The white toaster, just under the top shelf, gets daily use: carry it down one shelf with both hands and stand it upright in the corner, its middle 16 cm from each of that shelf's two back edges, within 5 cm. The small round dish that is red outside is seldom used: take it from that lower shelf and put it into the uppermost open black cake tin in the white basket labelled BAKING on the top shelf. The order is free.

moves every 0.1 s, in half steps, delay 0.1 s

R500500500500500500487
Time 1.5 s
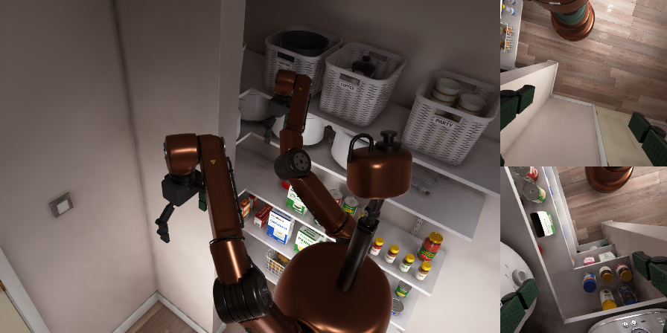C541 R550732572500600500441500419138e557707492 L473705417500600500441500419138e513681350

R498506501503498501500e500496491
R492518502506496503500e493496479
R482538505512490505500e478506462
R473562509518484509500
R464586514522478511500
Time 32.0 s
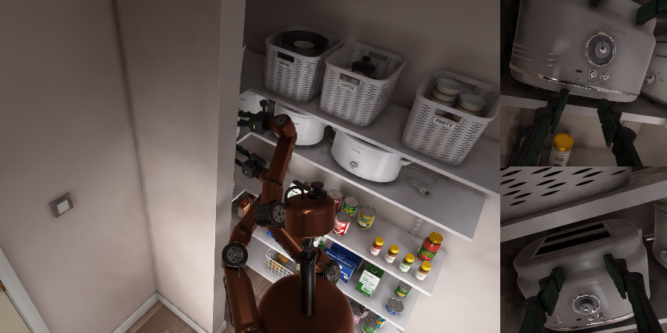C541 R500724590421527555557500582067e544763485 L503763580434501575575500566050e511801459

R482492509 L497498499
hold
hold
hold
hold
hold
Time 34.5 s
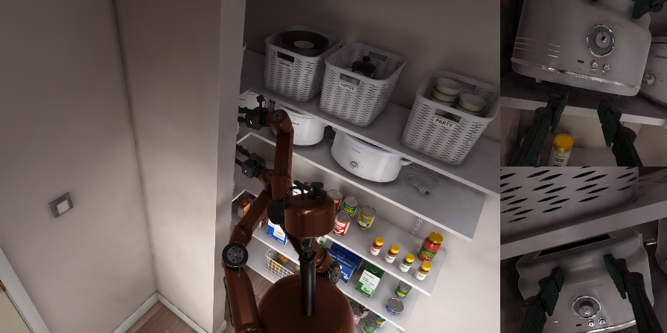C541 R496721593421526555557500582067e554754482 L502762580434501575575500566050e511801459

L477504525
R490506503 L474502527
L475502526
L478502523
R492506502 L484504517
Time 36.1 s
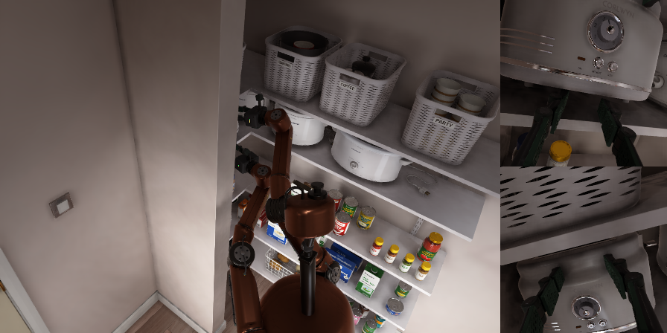C541 R496720593421526555557500582067e553755484 L495763588435501576576500565050e517801460

R512520489500502500500e465526489
R516516487502502504500e467524484
R517506485505502506500e471520479
R514482488508502512500e484510481
R507460492510500515500 L499492498501500502500
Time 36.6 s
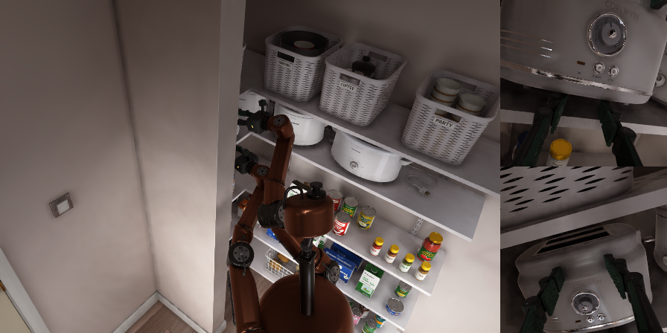C541 R499723590420522556558500582067e547760480 L495764588435502576576500565050e517802460

R495450503509500513500
R481452512507500510500 L499494498
R468466521
R460482527
R453498531502500504500
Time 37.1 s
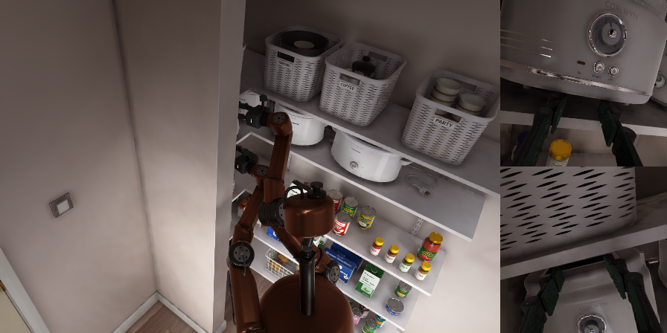C541 R496713593419513557558500582067e547760483 L495764588435502576576499565049e517802461

R450504533
R452508529500500500500
R458510528498500496500
R472512519495500491500
R483514511492500488500
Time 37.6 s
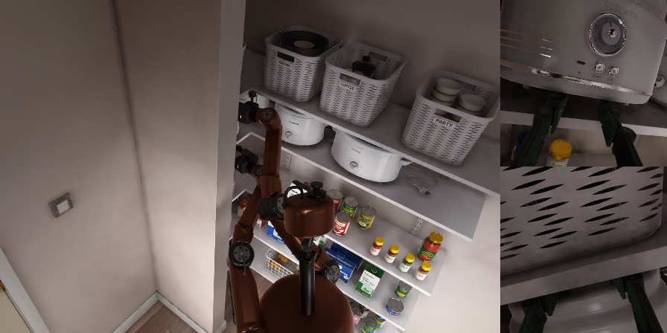C541 R485715601419515557558500581067e547762493 L495764588435502576576499565050e517802461

R490510503491500487500
R496510502492500488500
R500516500494500489500 L501492497
R503520496495500491500 L501486497
R504520495493500490500 L499480498
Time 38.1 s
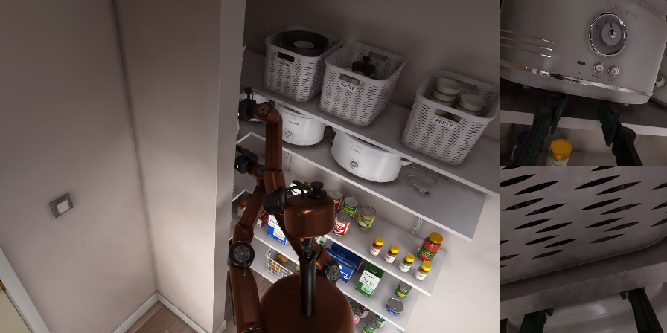C541 R484716601421525556558500581067e552761500 L495764588435502576576499565050e517802461

R504518495491500487500 L499476498
R507518492490500485500 L499472498
R510516488493498486500 L499470498
R511516487
R510516488496498493500
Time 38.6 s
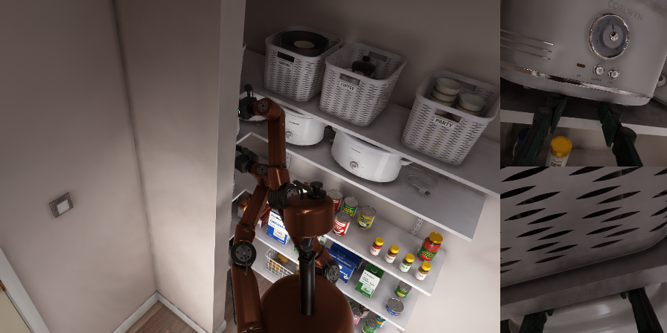C541 R486716600423533555559501581067e557760505 L495764588435505576576499565050e519801461

R509516491
R507516492496498493500 L498468496
R505516493
hold
hold
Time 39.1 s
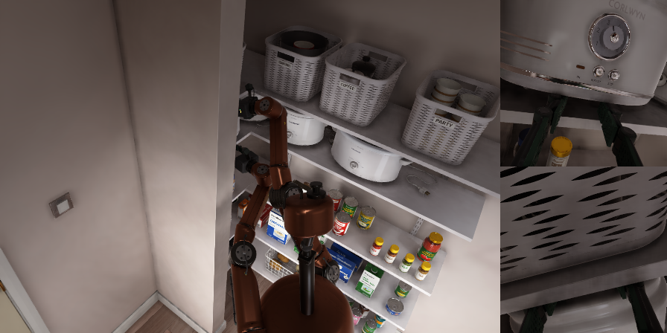C541 R487716599424535555558501581067e559759505 L495764588435505576576499565050e519801461

L498468496
hold
R504516495 L500468496
R509516491 L505468493
R516514487 L511466487
R528512476 L525464478
R542510467497500495500 L537460467
R556508455496500493500 L551458455505502506500
